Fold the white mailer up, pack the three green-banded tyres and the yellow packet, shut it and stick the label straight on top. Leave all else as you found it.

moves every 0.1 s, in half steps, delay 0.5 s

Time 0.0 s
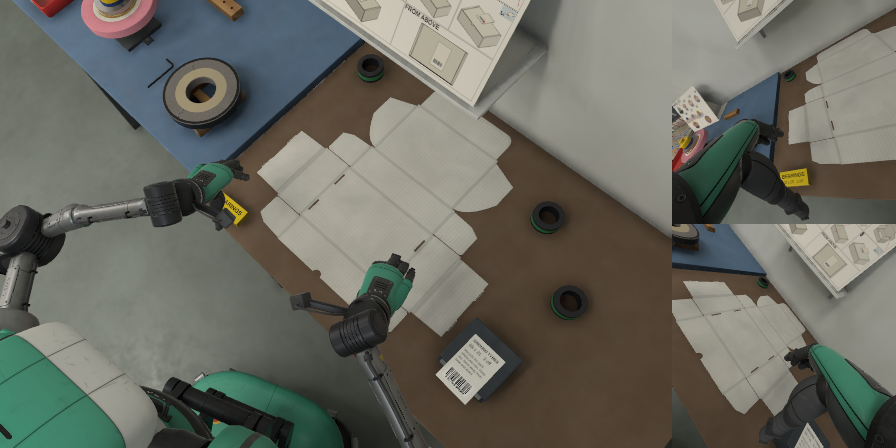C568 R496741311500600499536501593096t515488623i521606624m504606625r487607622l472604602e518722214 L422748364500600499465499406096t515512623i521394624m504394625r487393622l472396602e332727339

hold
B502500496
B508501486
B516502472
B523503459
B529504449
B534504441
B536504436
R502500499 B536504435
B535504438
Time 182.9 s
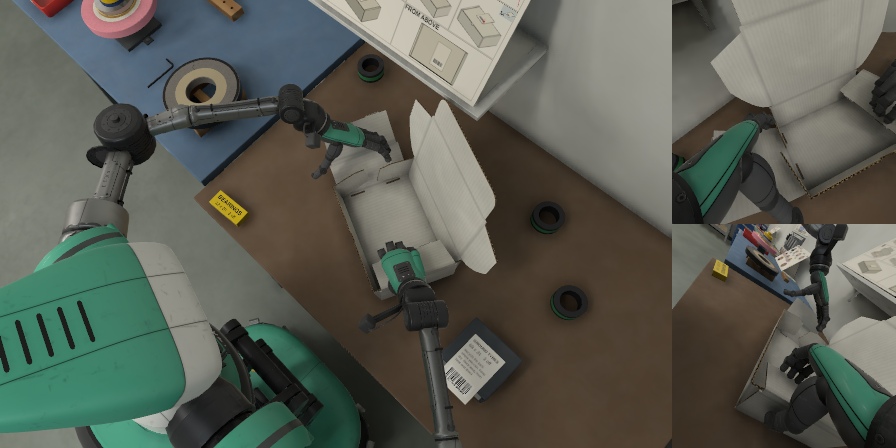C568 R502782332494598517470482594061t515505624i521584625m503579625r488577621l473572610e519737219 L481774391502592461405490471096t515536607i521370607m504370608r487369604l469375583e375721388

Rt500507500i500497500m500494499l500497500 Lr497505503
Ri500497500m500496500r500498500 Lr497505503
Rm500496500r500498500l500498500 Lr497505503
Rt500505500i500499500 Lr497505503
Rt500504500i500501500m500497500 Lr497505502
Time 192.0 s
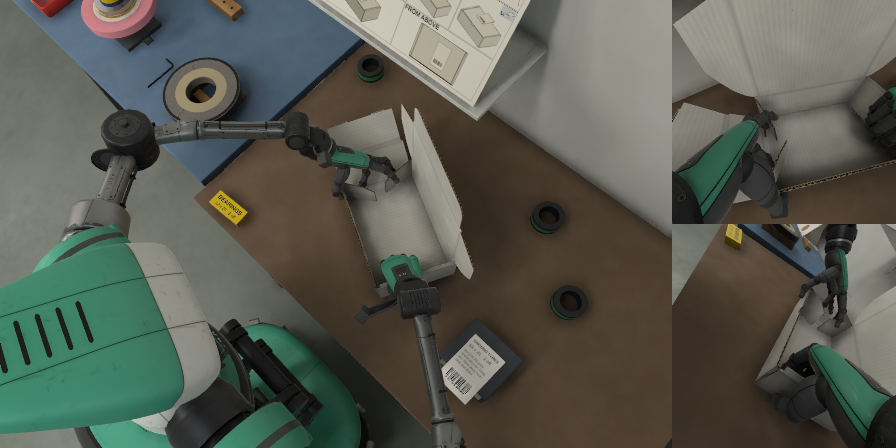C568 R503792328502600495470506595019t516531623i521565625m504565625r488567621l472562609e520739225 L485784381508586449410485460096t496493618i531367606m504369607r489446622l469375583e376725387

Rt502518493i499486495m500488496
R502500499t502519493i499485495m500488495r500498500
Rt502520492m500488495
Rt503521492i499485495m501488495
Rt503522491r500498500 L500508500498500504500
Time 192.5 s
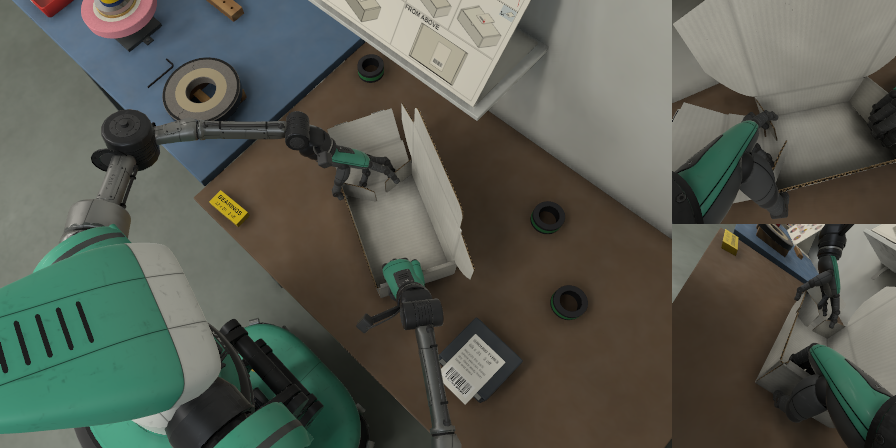C568 R504792327499600503472496596013t516535622i521563625m504563626r488564621l472562610e519738219 L485784381508586449410485460096t497492618i531367606m504369607r489445622l469375583e376725387

R503502501496502498500t503517494i500488496m501490496
R502502503491502496500t502512497i500491497m501491497r500499500
R502504503488500496500t502508498i500492498m501492497l500498500
R501506502488500496500t501507498i499494498
R503506501492502498500t501506498i500495498m500493497
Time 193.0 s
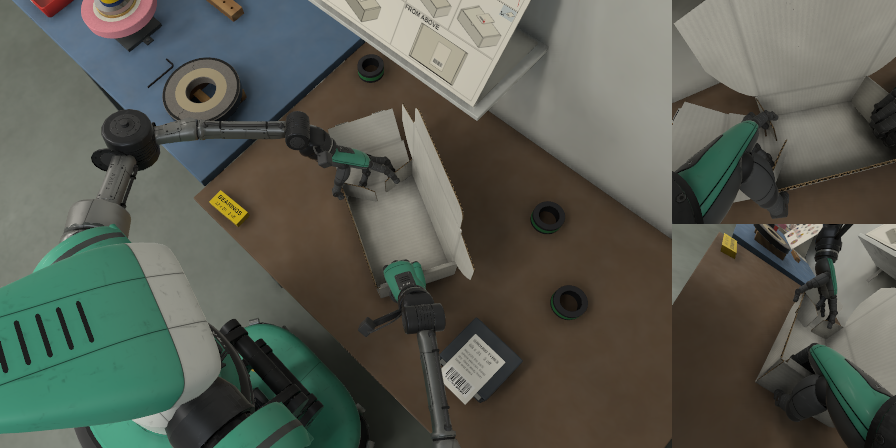C568 R504792327498600504472495596010t515536622i521561625m503562626r488563621l473561609e519738219 L485784381508586449410485460096t497492618i531367606m503369607r489445622l469375583e376725387

Rt501505499
Rt501505499i500496499m500494497
Ri500497499
Rt501507498i499496499
R502504496503500501500t502517494i499491497m500491497r500499500
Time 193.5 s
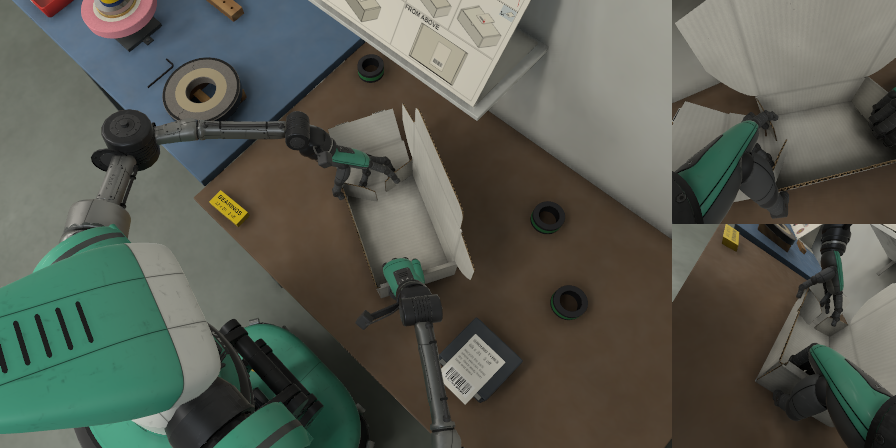C568 R504792327501600497472503596011t516535623i521560625m504561626r488562621l473560609e520738223 L485784381508586449410485459096t497492618i531367606m503369607r489445622l469375583e376725387

R502504496505500501500t503528487i499485494m500488495r500497499l500498500
R502502496508500502500t503528487i499485494
R503500498509500504500i499485494m501488494r500497499l500497499
R503498501509500504500t504525489i500485494m501488494l500497499 L497506499
R503498501508502502500
R500498500505502501500
hold
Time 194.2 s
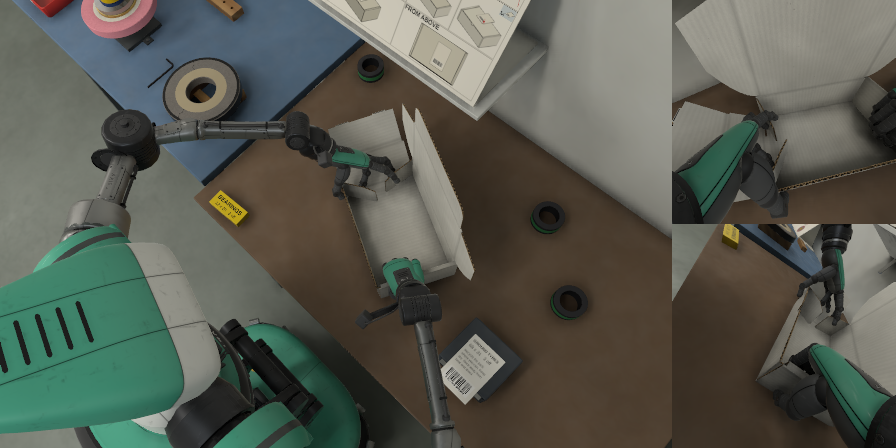C568 R504792327501600498473503596008t516536622i521559624m504559625r488561621l473559609e519739222 L485784381509586449410485459096t497492618i531367606m503369607r489445622l469375583e376725387

R501498502
hold
Rt503523490i498487495m501489495
R504496502496502512500t502517494i498490497m501491496r500499500
R504494502487502524500t501513495i499492497
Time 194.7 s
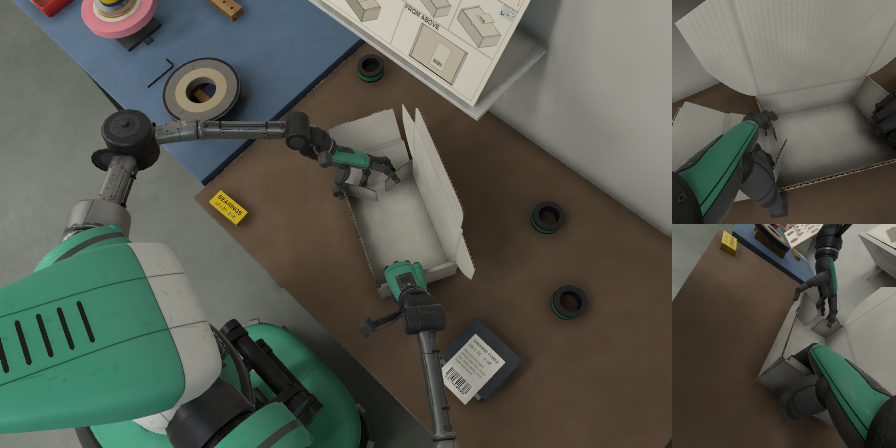C568 R504792326499600505472495596005t516538622i522557624m504558625r488560620l472559609e519738218 L485784381508586449410485459096t496491618i531367606m503369607r489445622l469375583e376725387

R504492502481502530500t501511496i500493497m500492496r500500501 Lt499498499r500500501
R502492503480502533500t501510497i500495498m500493497l500498500 Lt499496499i496501501r499501500
R502492503480502533500t501509497i500496498m500494497 Lt499495498r499502500
R504492502480502533500i499497499m500495498r500499500 Lt499495498r499502500
R504492502482502532500t501511497i500496499m500494498l499499500 Lr500502500
R501494502482502532500i500497500e502502534 Lt500496498r501500501
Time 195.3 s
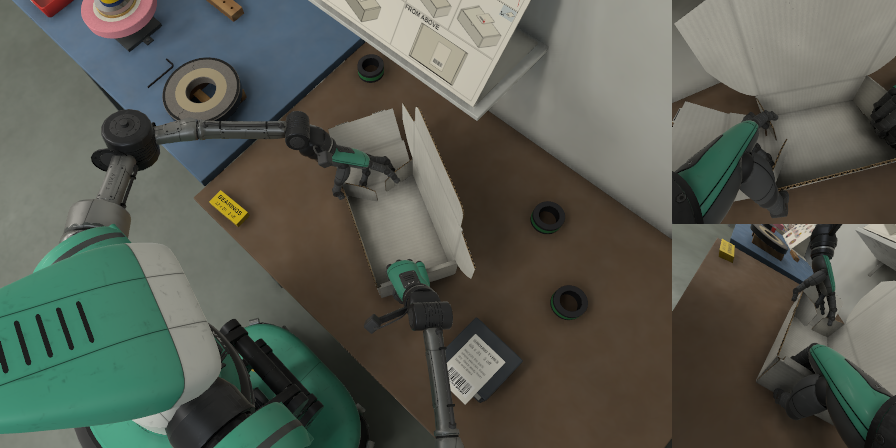C568 R504791327490600500473497596006t516537623i521557625m504558625r488559621l473559609e519739221 L485784381508586449410485459096t496491618i531367605m503369607r489445622l469375583e376725387

R501500502483502527500r500499500
R501508502489502521500t503511497m501493497l501498500
R500520500494502513500
R501534497t505513496m501494498r500499500
R502542496t503513496i499496499m500496499l500499499
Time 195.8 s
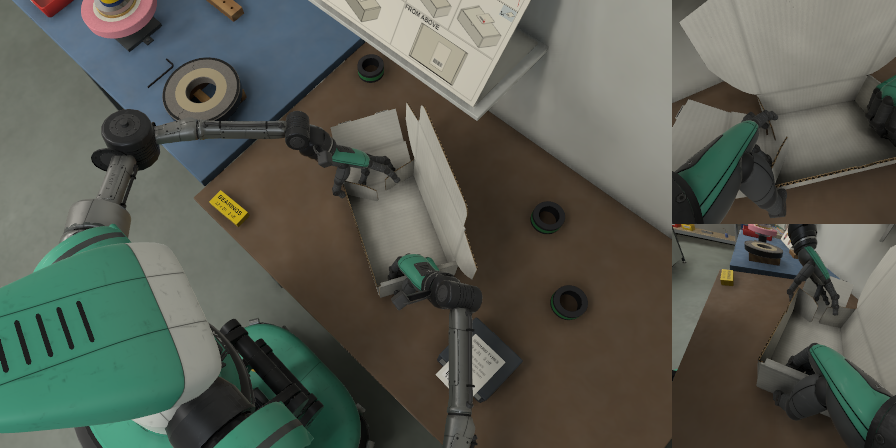C568 R504789327462591483473507596007t515535623i521557624m503557625r488559621l473558609e520741230 L485784381508586449410485459096t495488616i531366605m503368607r487446622l469375583e376725387

R505548497493502511500
R505544497r500499500
hold
Rl499501500 Lt500498499r500498500
Rr500499500 Lt500497498r500497500
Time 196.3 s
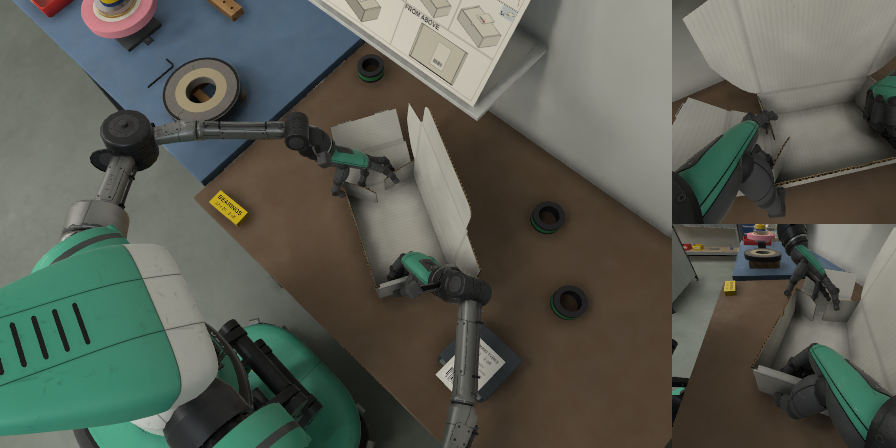C568 R503789327453585477473511596006t514533624i521554624m504554624r488558621l473556609e520741234 L484784381508586449410484459096t495487615i530366605m503367606r488445624l469375583e376725387

Rt500514496 Lt500496498
Lt500496498
Rr500499500 Lt500497498r500501499
Lt500497498m503502501r500503498
hold
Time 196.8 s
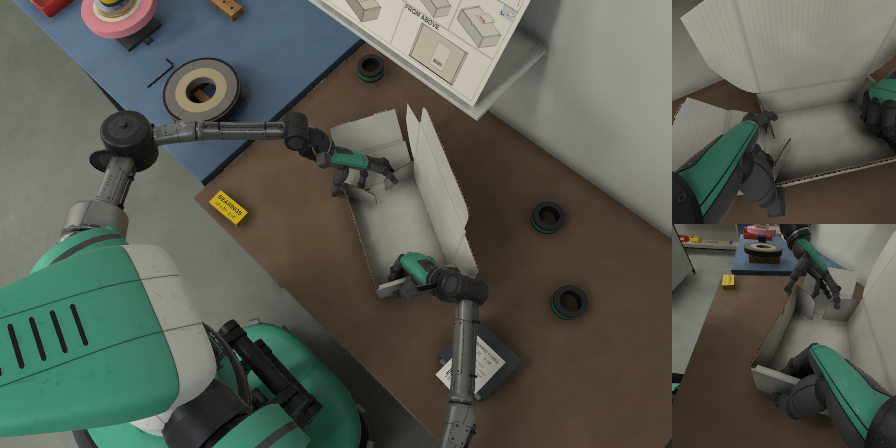C568 R504791327456587477473511595006t516532624i520553624m504553625r488557621l473556609e519742235 L484784380508586449410484459096t495486614i530367605m503367606r488444624l469375583e376725387

R500528493496502509500r500499500
R497514490499502494500 L503502501
R495504491503498489500 L492502495498496501500
R497496490503494489500t500512496r500498499 L481502488498490501500
R500496488502488492500i500496498 L473500479499484503500
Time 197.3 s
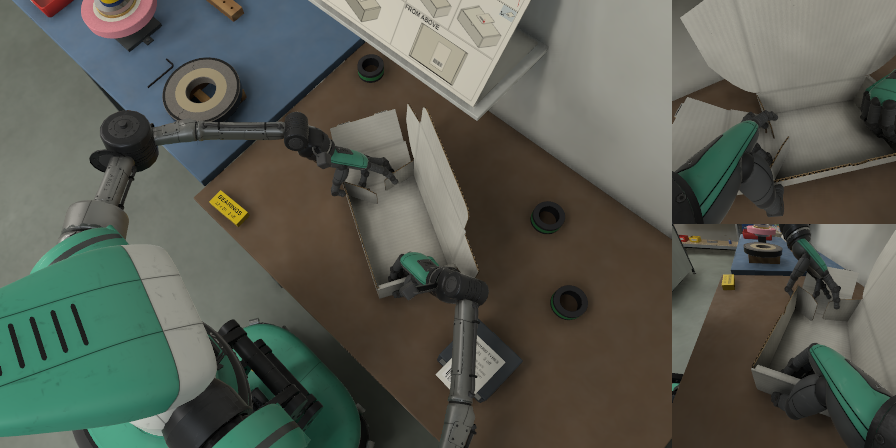C568 R504791327456587477473511596006t517532625i520553624m504553625r488556621l473557609e520742235 L484784380508586449410484459096t495483611i530367605m503367606r488442623l469375583e376725387

R504496491501480497500m501495498 L468500475499480503500t500498499r500503500
R506498494501478502500 L467502473498478501500t499497498
R507500496500478500500 L467502473498478501500t500496497r501503500e464488498
R507500496500478500500 L469502472498480501500t500496497e468488498
R507500496500476500500 L469502472498478501500t500496497
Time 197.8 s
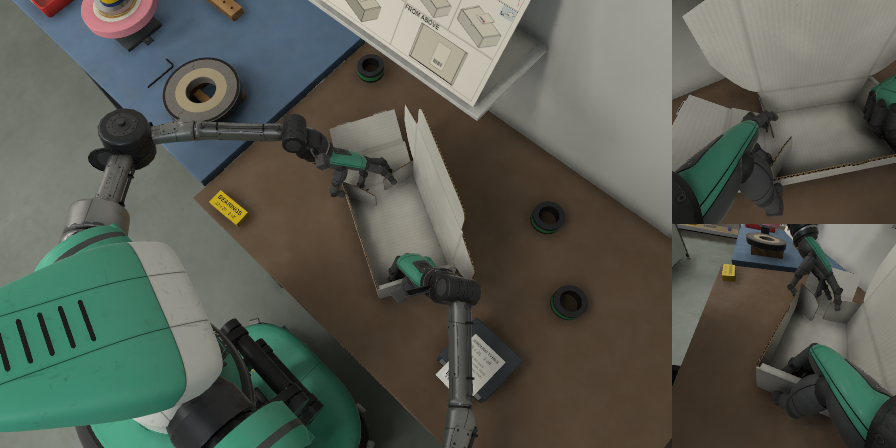C568 R504791326466591478471512595006t516534624i520554625m504555626r487556622l472556609e520740232 L483784380510585449411484456096t495481611i530367606m503368606r488443622l469375583e373725388

R508500498500478500500 L470502469497478502500t501497497i497500500
R506500499499478498500 L470502469497478502500
R504500500499484498500 L479502477498484501500
R502500499500492500500 L491502489
hold
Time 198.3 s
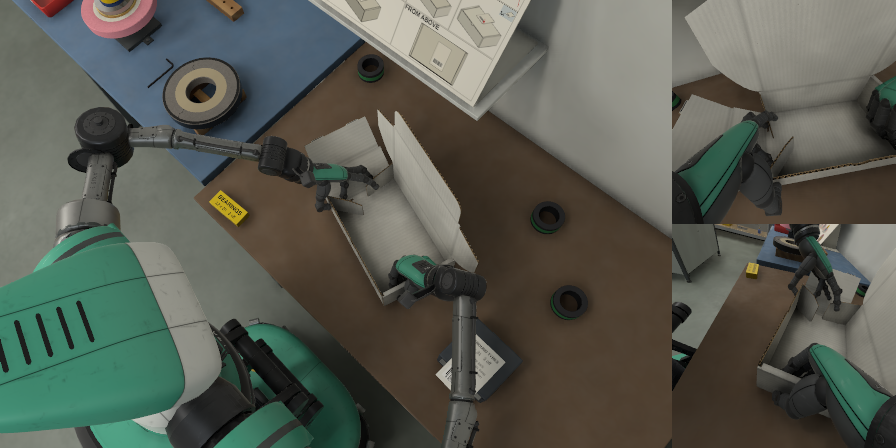C568 R506790324472592472452512587005t516534624i520554624m504555626r487556621l472556609e520740236 L474784372520586453423484438096t495479608i529367606m504367606r489445623l469375583e361722387

hold
L500500500499502503500r499500500
L495494508508512505500t500499500i499500500m501501501
L490484515517520508500t499500500i500499500m500499500r501500500
R500500500 L488466519522524510500t497500501i501499499m500499500r501499500
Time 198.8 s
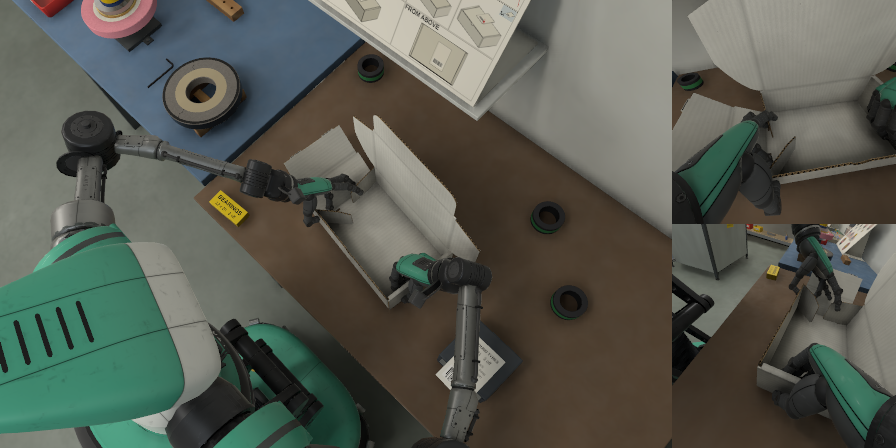C568 R507790323477592468440512579005t516534624i520554624m504555626r487556621l472556609e520740240 L469784367527586456433484428096t495478606i529367605m504367606r489445623l469375583e357722386

L487452517524524509500i501498498r501498500
L487444517523524507500t498502503r500497500
L485444518522526505500t502515511i496502501m500502501r500493499
L484450517519530500500t508533511i494504502r499489499
Rt501510497m500494497 L484460517515530498500t517547501i494504502m500502501r499485499
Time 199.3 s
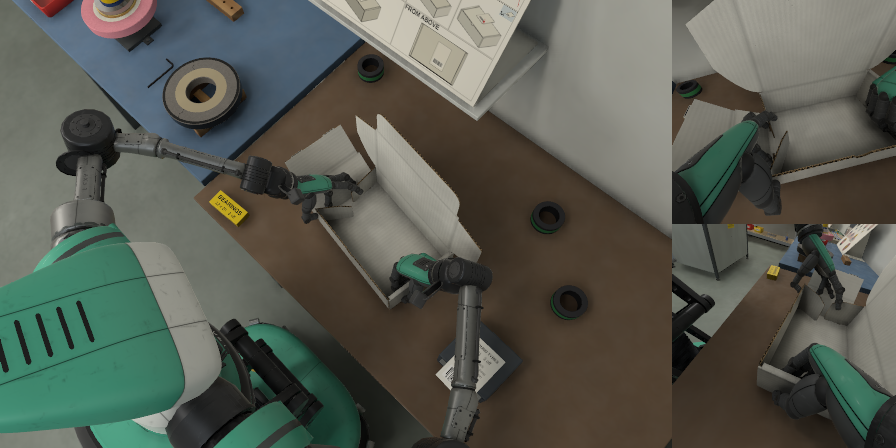C568 R507790323477592468440512579005t516534624i520554624m504555626r487556621l472556609e520740240 L468783368520589459428486432096t495478606i529366605m504368606r488444623l469375583e357721386

L490476511508518498500t515539493i496502501m500501501r499483500
L498490504502506499500t512524490i498501501m500501501r499480500
Lt510511493i498501501r500484501
Lt509505496r500481499
Lt503503497r500481499
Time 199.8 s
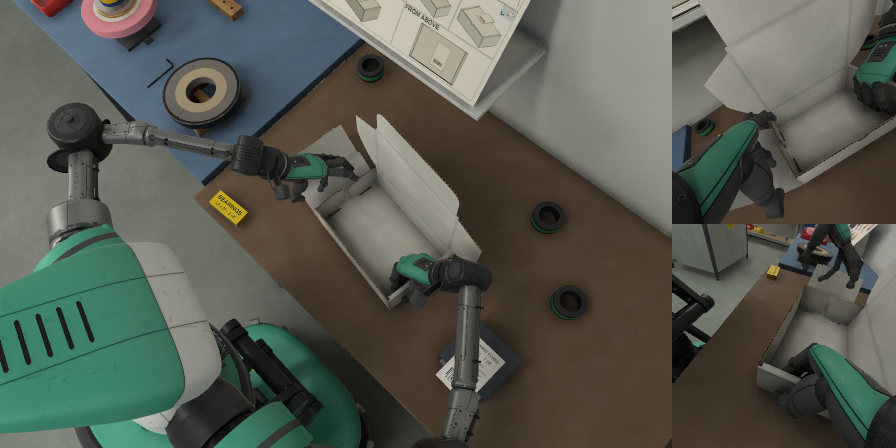C568 R507790323477592468440512579005t516534624i520555624m504555626r487555621l472556609e520740240 L464769374508597476414494450096t495493617i526367605m504368607r489437622l469375583e354715386

Lt500501497r500483497
Lt497500498r500485496
Lt500498502i500503504m500501502r500489496
Lt501492508i500510510m500507506r500495498l500501502
Lt501484512i500517513m500513511r500501501l500504505
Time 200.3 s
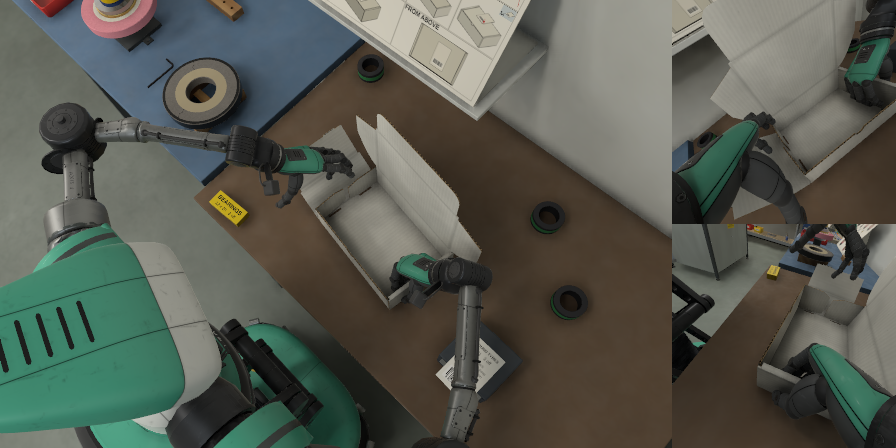C568 R507790323477592468440512579005t517534624i520554624m504555625r487555621l472556609e520740240 L463766375507597478410497457096t516536609i521370607m504369608r488409623l469375583e353714385

Lt497479513i500516511m500515512r500505503l502512512
Lt499484509i500515508m500516511r500506503l502514514
Lm500512506
Lm500508503l501507505
Ll501505503
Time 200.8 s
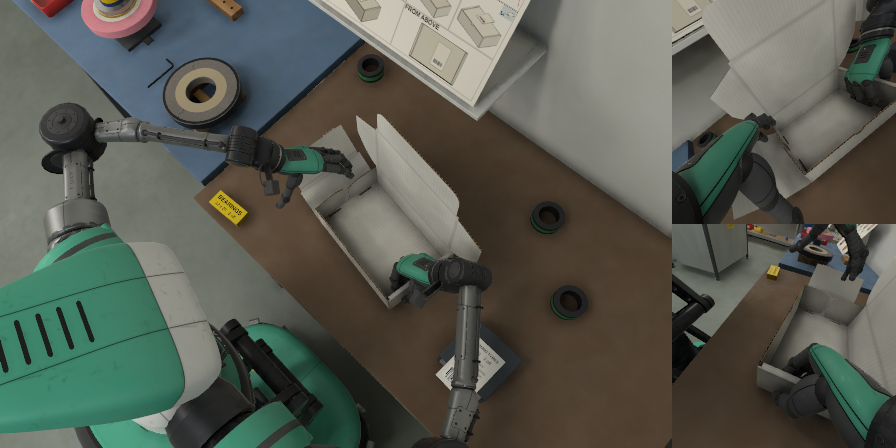C568 R507790323477592468440512579005t517534624i520554624m504555625r487555621l472556609e520740240 L463766375507597478410497457096t516534610i521373611m504371610r488386618l469375584e353714385

Rt500508498i500497499m500496498r500499500 L498500501500504500500t500497501i500503501m500504501r500504500l501506504
R502496499500504500500t500503499i500499499m500498499 L500498507503516498500t500492501i500508501m500509500r500509500l500508505
R501492497500506500500t500499500i500501500m500501500r500501500 L499496514504528495500t500487501i500512501m500512500r500513500l500509505
R502482496500506500500t500499500m500501500l500502500 L500494516505534492500t500486501i500513500m500512500r500513500l500508504e495494499
R501470497502504499500t500499500i500502500m500502500r500502500l500503500e507484489 L499494517505536492500t500495501i500502500m500501500r500506500l500505502
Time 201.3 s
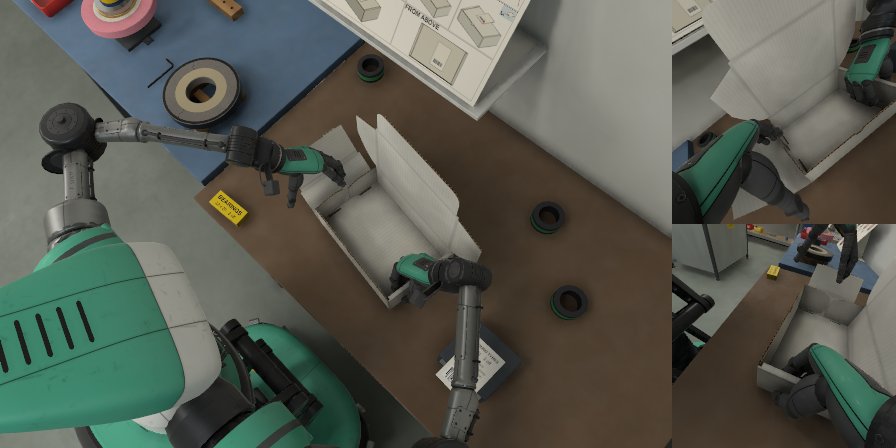C568 R507790323477592468440512579005t517534624i520554624m504555625r487555621l472556609e520740240 L463766375507597478410497457096t515513623i521393624m504392625r488393621l471392599e353714385

R499442498505502497500t500498500i500503500m500503500r500503500l500503500 L500492519505536492500t500484501i500508501m500505500r500504500l500505502
R498420501510500494500t500494500i500506501m500507500r500507500l500507500 L500492516505536492500t500498500i500503500l500503501
R488420512517498490500t499489500i500512501m500512500r500509500l500512501 L500496516506536494500t500490500i500507500m500504500
R479434527521498485500t499485500i500517501m500513500r500512500l499513501 L499496517506536494500t500505499i500499499m500502500
R465460550523498479500t499483500i500519501m500517500r500515500l500518501 L499496517506536494500l500501500
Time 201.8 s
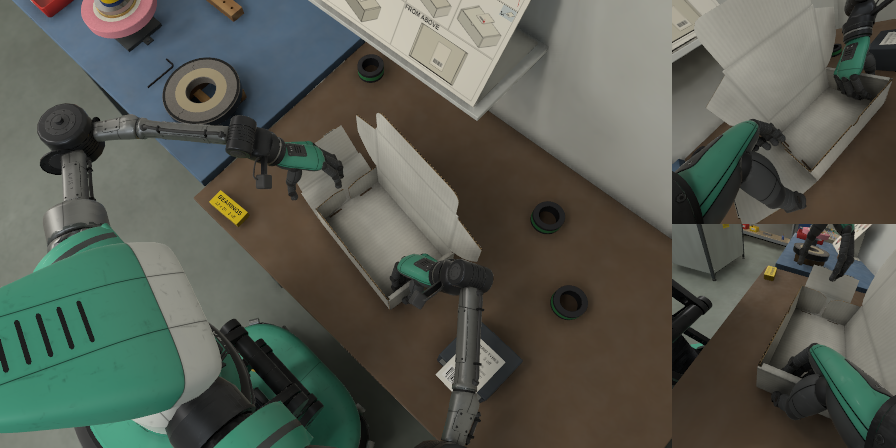C568 R507788323476592469442512581009t516532624i520555624m504556626r487556621l472557609e520740239 L462766378506598480404500474079t515500624i521407625m504405625r488406621l472403606e352714385

R453488566523498477500t500482500i500519500m500516500r500519500l499520500 L500494519506536491500
R453512566521498478500t500482500i500519500m500517500r500522500l500517498e497506530 L500496519505538492500l501500500
R462530553518500480500t500483500i500517500m500520500r500519500l501514496 L499494517506538494500l500499500
R478562530512500488500t500484499i500514500m500521500r500520500l501514494 L500494516506536494500
R492592510t500489498i500510499m500516499r500512500 L500494516506536494500
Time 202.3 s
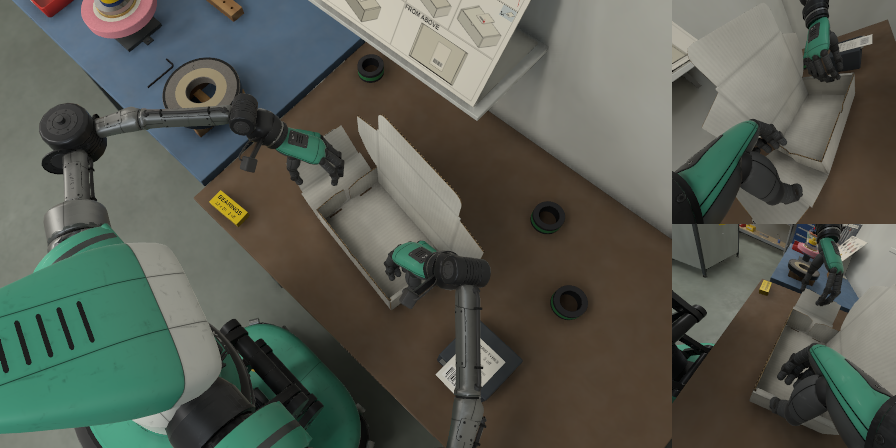C568 R505771326483597481443506582032t516522624i520568625m504568626r487567622l472570610e523734236 L462764382506598483401507507063t515490625i521413625m504410625r488410621l472408608e353715385

R501596502502500499500i500508498r500508500 L500494516506536494500
R502582499r500504500l500504497 L499496517506536494500
R499564498 L498494520506534494500
R499548498 L495494522506530494500
R501532497 L482494532503520493500e505496501
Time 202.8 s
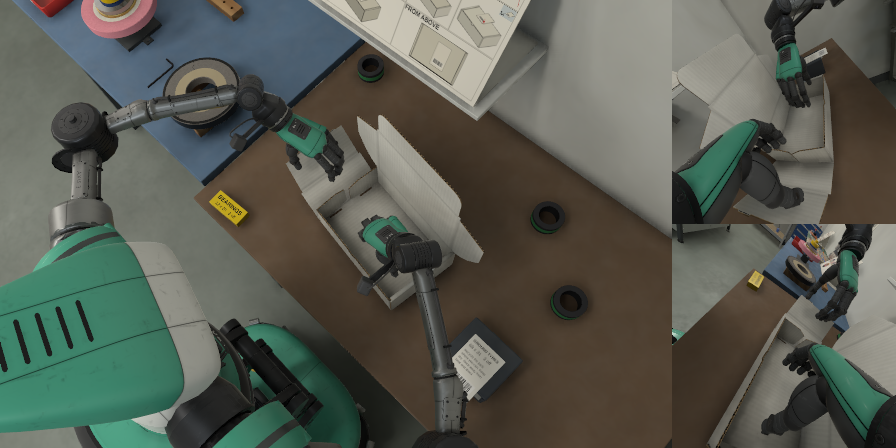C568 R496776341501600497443503582089t515494624i521598626m504598626r487598622l472596607e521737242 L462763387507599486410512541069t515495624i521411625m504411625r488410621l472408608e358717387

R501530495m500501502e501502502 L468496548501506495500e486494499
L450494568497490495500e462496495
Rm500501503 L437496578494478494500
Rm499502503 L436506579492476491500
L440522574487480487500
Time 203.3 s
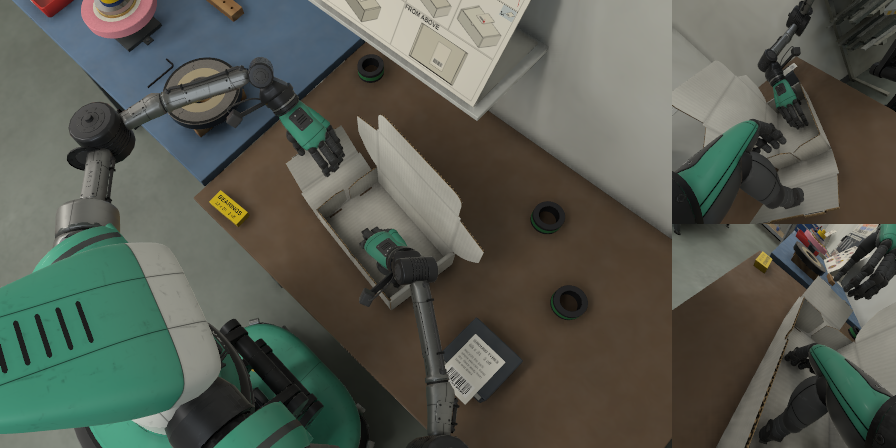C568 R496794342501600501443500582096t515488623i521606624m504605623r487607622l473601604e518744240 L461761393509599489430514570069t515495624i521411625m504411625r488410621l472408608e365718388

L452550564483488480500
Rm499503503 L466574551481494476500
L490592522481498476500
L510594494485500479500
Rt500500499 L514560489491500489500
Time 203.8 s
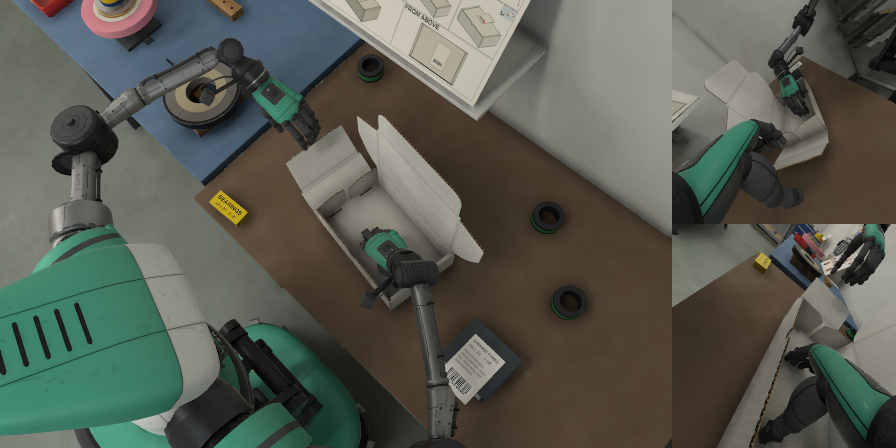C568 R496794342500600502443498582096t515488623i521606624m505605624r487607622l473601604e519743240 L447760409517598488423521561069t515495624i521411625m504411625r488410621l472408608e356718386

Rt500501499m498504501 L506522499
Rt500502500 L502502503500500500500
Rt501505502
L502502503
Rm498504500
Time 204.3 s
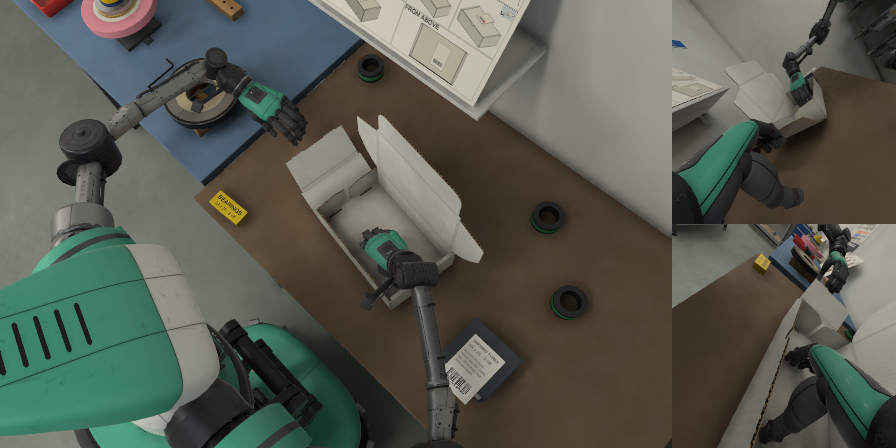C568 R496794342500600503443497582096t515488623i521606624m505605626r487607622l473601604e519744239 L441779416537589474427545551069t515496624i521411625m504411625r488410621l472408608e356728384

hold
Rt501503500m498504500
Rm498504501
hold
Rm498504501
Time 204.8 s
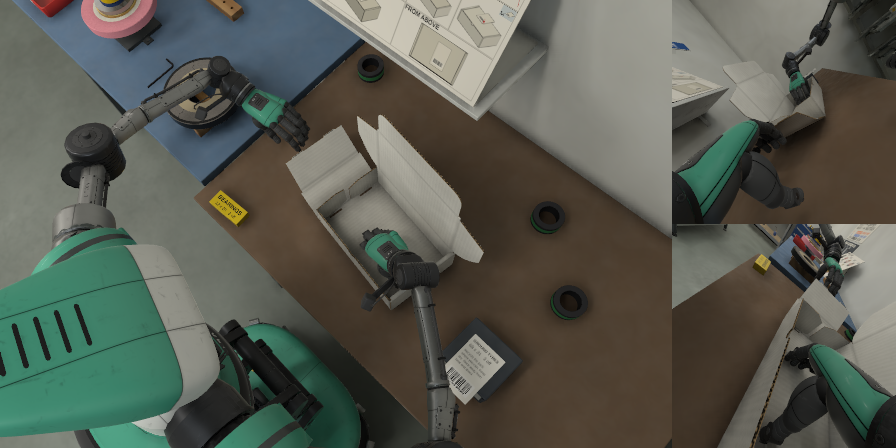C568 R496794341500600503443497582096t515488623i521606624m504606626r487607622l473601604e519744239 L442781416539588473428547551069t515496624i521411625m504411625r488410621l472408608e356730384

hold
hold
hold
Rt501503501
hold
hold
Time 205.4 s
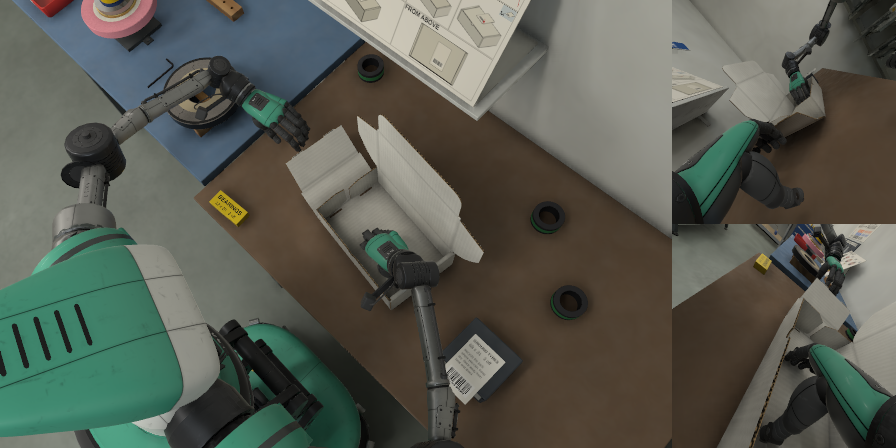C568 R496794341500600503442498582096t515489622i521606624m504606625r487607622l473602604e519743240 L442781416539588473428547551069t515496624i521411625m504411625r488410621l472408608e356730384

hold
Rt502503501
hold
Rm498504502 L509502495
L518498484e495510496
L523498479
Rm498505501 L524498478
L528484473500506500500
Rt501503501 L538466465500514500500
Rm498505500 L547452458498520501500
L552448450498522501500
L557454444501524502500
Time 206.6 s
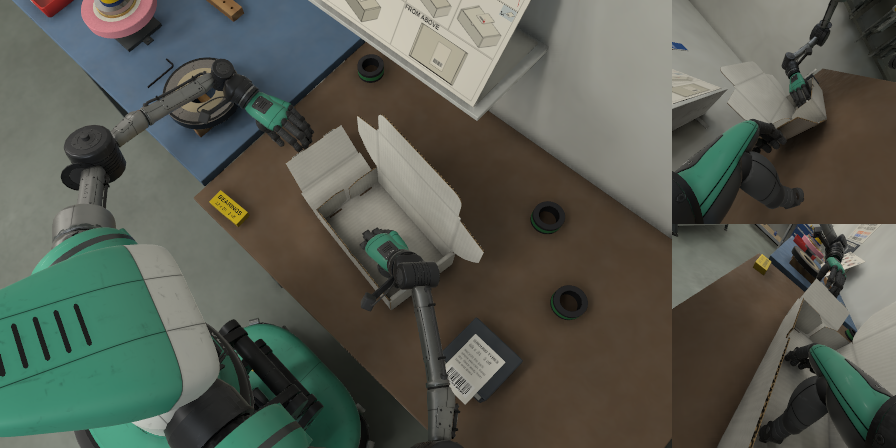C568 R496794341500600503442498582096t515489623i521606624m504606626r487607622l473602604e519743239 L445781412539588473428547551069t515496624i521411625m504411625r488410621l472408608e355731384

L561464439504524502500e548490510
L563480434505518504500m500499500e545492508
L562496429503512505500e537498503
L558518430506506506500e533504501
L550536437509502506500e529508498
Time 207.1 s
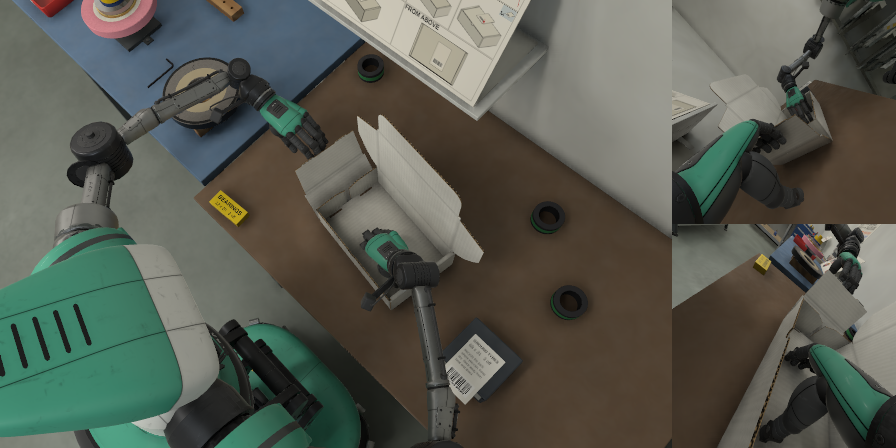C568 R496794341500600503442498582096t515489623i521606624m504606626r487607622l473602603e519743240 L455771401534588468435547560069t515496624i521411625m504411625r488410621l472408608e360730385

L534532460508500505500i501498501
Rt501502500 L515516486
Rm497505500
hold
hold
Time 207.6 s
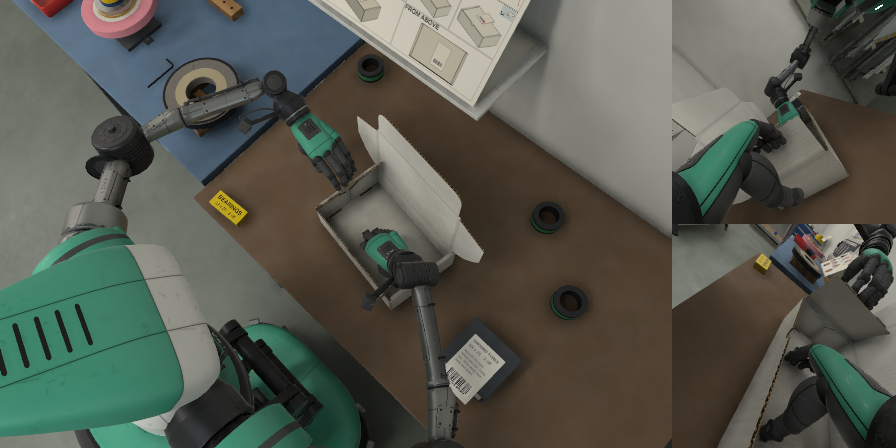C568 R496794341500600503442498582096t515490623i521606624m504606625r487607622l473603603e519744240 L471767383526591468443541571069t515496624i521412625m504411625r488410621l472408608e372729387

hold
Li500499499
Rm498505501
hold
hold
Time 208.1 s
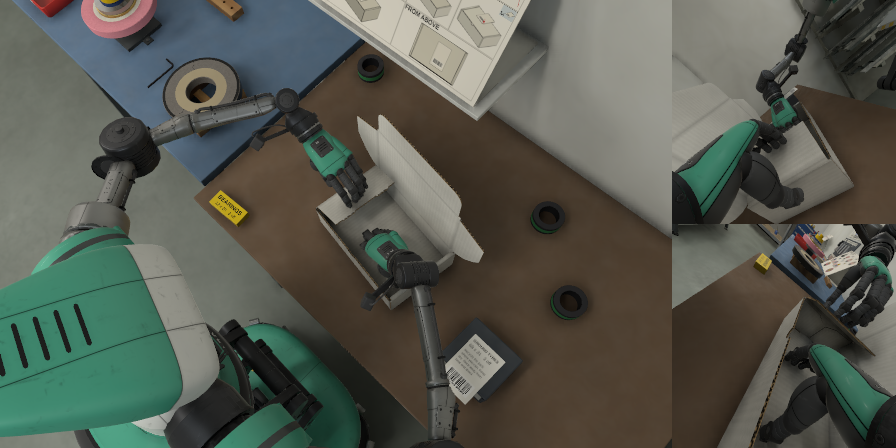C568 R496794341500600502442498582096t515490623i521606624m504607625r487607622l472603603e519743240 L475770377524593471442538572070t515496624i521411626m504411625r488410621l472408608e374730386

Li500501500
hold
hold
Rm498505501
hold
hold
Lm500500501
hold
hold
Rm498505501
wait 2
L507518496502500503500t500495500i500506501m500505500r500506500l500508501
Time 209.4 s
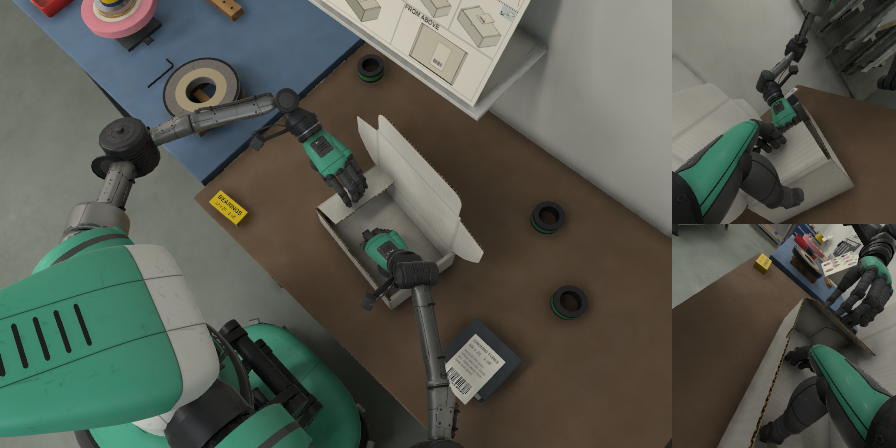C568 R496794341500600502442498582096t515489622i521606624m504607625r487607622l472603603e519743240 L475770377524593471442538572070t515496624i521411625m504411625r488410621l472408608e374730386

L512532488507500508500
L510540489513500511500i500506500r500505500l500507500
Rm498505501 L503538493518500515500t500496500i500504500m500505500r500505500l500505500
L493538492520500518500t500496500i500504500m500505500r500505500l500505500
L488538491522500517500t500496500i500505500m500505500r500505500l500506500
L487534494518500515500t500496500i500500499m500501500r500505500l500505500
L489528497514500512500t500496500i500499500m500499500r500505500l500505500
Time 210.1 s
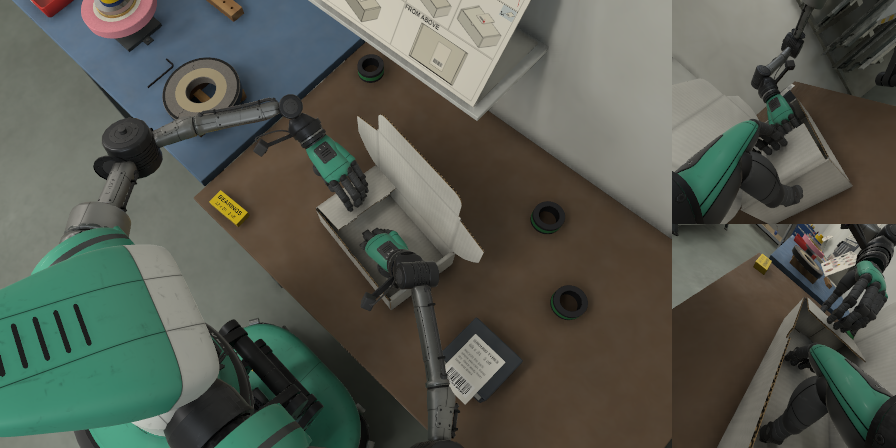C568 R496794341500600503442498582096t515489622i521606624m504607625r487607622l472603603e519743240 L476774375521594474441533573061t515492624i521416626m504414626r488416621l472416609e375730386

L490522499513500511500t500496500r500505500l500506500
L491520501512500509500t500496500r500499500l500505500e502486503
L492518502510500508500t500496500r500499500l500505500
L493516504507500508500t500496500l500505500
L494514506507500508500t500496500l501505500
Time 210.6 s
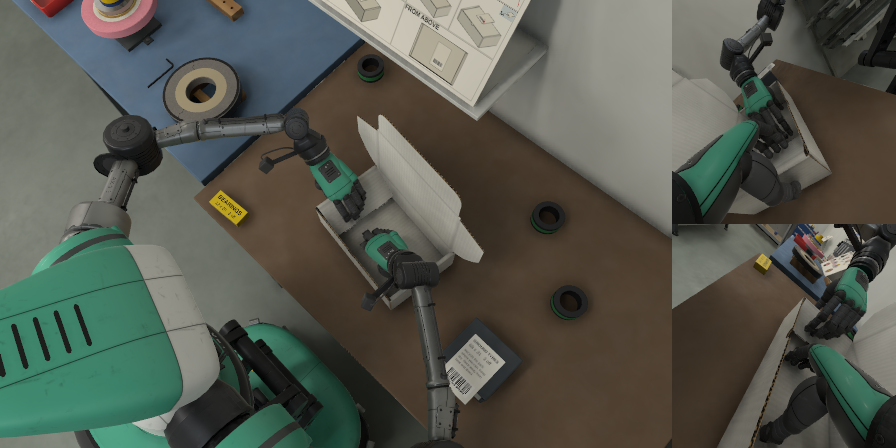C568 R496794341500600503442498582096t515489622i521606624m504607625r487607622l472603603e519743240 L473783373507599491437511577052t515486624i521420625m504418626r488423621l472424609e376728387

L497516507507500508500t499496500l501500500
Rm498504501 L498516508t499496500
L498516508502500503500t500496500
L499516510t500496500
L499516510t500496500
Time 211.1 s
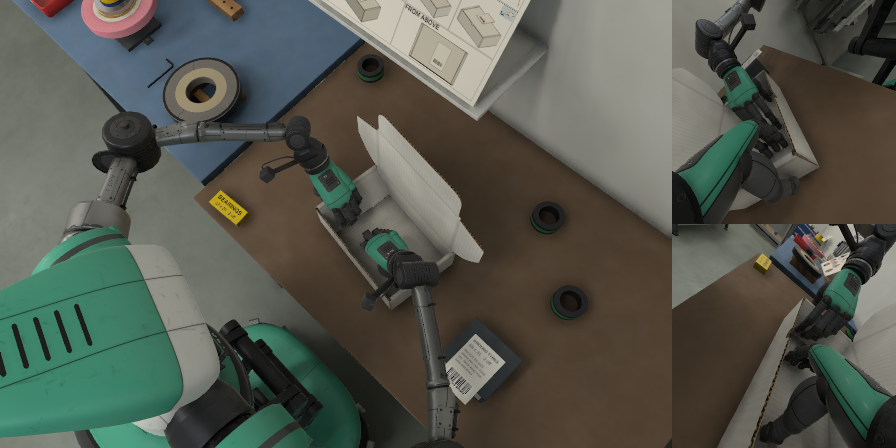C568 R496794341500600503442498582096t515489622i521606624m504607625r487607622l472603603e519743240 L470787373500600501437499578047t516480624i521418626m504417626r487422621l472432609e377726387

L499512510t500496500
L498506508t500496500l499500500
Rt502502500 L500504507t500496500
Lt500497500
Lt500497500l500501500
